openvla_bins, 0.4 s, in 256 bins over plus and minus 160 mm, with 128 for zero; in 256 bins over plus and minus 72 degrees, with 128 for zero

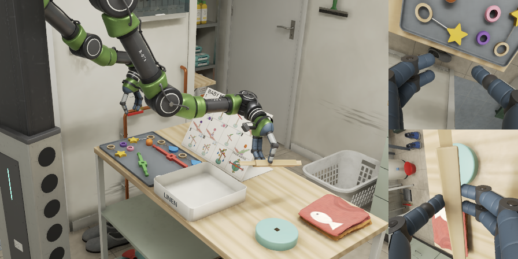R 250 105 1615, 10 97 -21, -56 23 80, 16, tips 0 -17 144, 12 16 146, -12 16 146. L -295 -96 2185, -4 92 40, -60 30 -74, 45, tips 0 32 145, 12 -30 146, -12 -30 146. Base. Camera 964, 3 -92 -40

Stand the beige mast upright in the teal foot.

135 143 100 94 95 132 2 128 128 128 128 128 128 128 128 128 128 128 128 128 128 128 92 128 128 128 128 128 128 128 128 128 128 128 128
